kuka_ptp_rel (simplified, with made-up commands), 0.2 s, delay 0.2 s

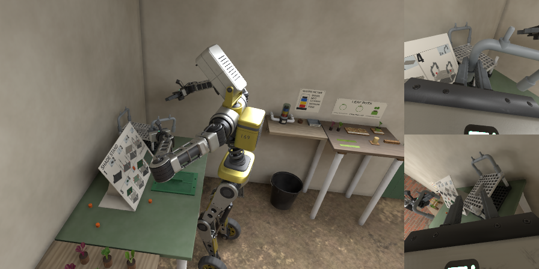R joints 89 64 -113 73 11 54 -83, 558 -285 264, 45 88 -16, 75 -47 -47, 36. L joints 72 67 -97 135 -18 -35 89, 452 109 268, 80 -57 -20, -59 -80 -7, 14. Torso joints 463. Base. Camera -225 1187 1073, 28 -79 -55, -93 -37 6

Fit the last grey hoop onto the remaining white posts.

L: PTP_REL {A1 -2.66, A2 -11.60, A3 2.01, A4 -4.80, A5 1.44, A6 -14.17, A7 0.54}
L: GRIP(0.2)
